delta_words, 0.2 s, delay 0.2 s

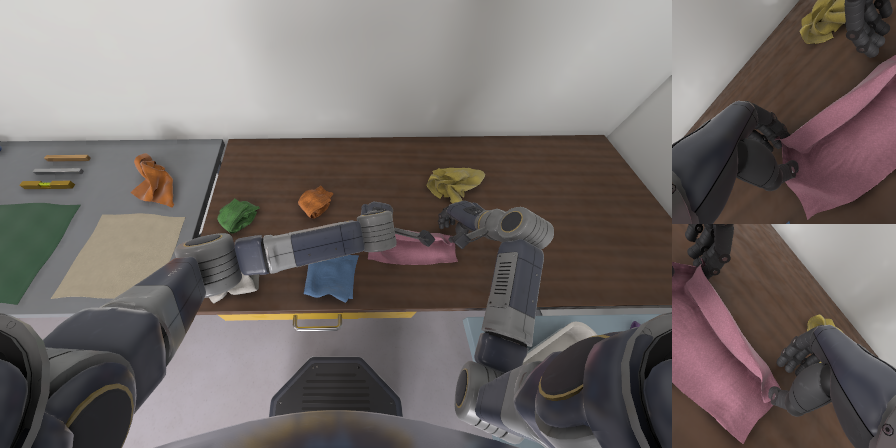R 303 639 382, 0 100 6, -31 -5 95, 28, tips 15 25 124, 21 69 125, 4 68 125, -13 69 122, -27 71 110. L 116 639 382, 0 100 5, -23 5 -97, 26, tips 15 -28 124, 21 -69 125, 4 -68 125, -12 -68 122, -28 -70 109. Base. Head 0 57. Camera 1470, 0 84 54, 100 0 0

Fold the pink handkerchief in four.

R up 4 away 9 tipaway 0 close 1t500500500i500500500m500501500r500500500l500500500 L up 5 away 9 tipaway 1 open 5t500502500i500499500m500498500r500499500l500499500 B500500500
